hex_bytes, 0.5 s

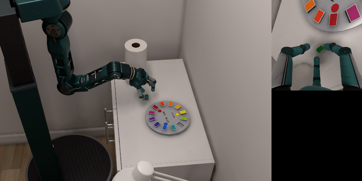R 58 1211 1264, 40 91 11, -88 41 -25, 44, tips 0 -30 153, 26 15 152, -26 15 153. Base. Camera 1255, 0 69 73, 100 0 0

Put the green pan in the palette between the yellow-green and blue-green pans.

7FD7F98FC7F77FB801B618008148007F37F98008117F4800800800800
